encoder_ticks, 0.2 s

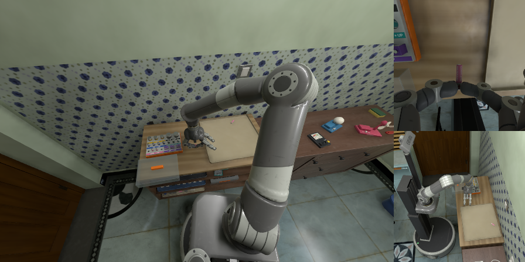R joints 18 39 56 117 155 -64 -19, 455 198 942, -8 -8 -99, 16 -98 7, 3, tips 0 -15 158, 30 113 166, 0 11 160, -30 112 168. Torso joints 789. Base. Camera 16 162 1652, 62 4 -78, 7 -100 0
2248,2497,2685,3380,3809,1323,1836,3,0,-15,158,30,113,166,0,11,160,-30,112,168,789,0,0,2048

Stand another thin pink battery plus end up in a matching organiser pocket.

2222,2532,2702,3340,3825,1260,1781,0,0,-13,157,30,113,166,0,10,160,-30,117,163,788,0,0,2048
